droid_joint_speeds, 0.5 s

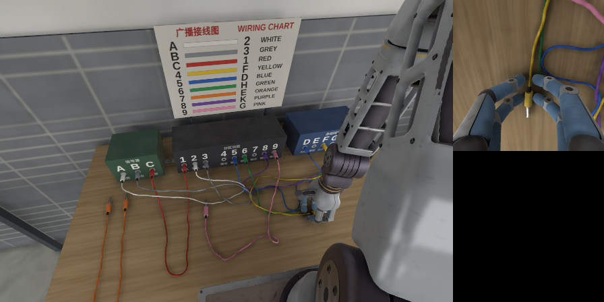R joints 30 40 144 -7 -3 -24, 510 -150 15, -2 2 -100, 100 2 -2, 11, tips 19 -12 147, 18 14 147, -18 16 146, -18 -17 147. Torso joints 486. Base. Head -10 47. Camera 250 177 637, 68 -12 -73, -17 -99 0

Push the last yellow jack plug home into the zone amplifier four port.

[0.00, 0.00, 0.00, 0.00, 0.00, 0.00, 1.00, 0.000, 0.015, 0.002, 0.000, -0.016, 0.000, 0.000, 0.001, 0.000, 0.000, -0.001, 0.000, 0.000, 0.000, 0.000, 0.000, 0.00, 0.00]
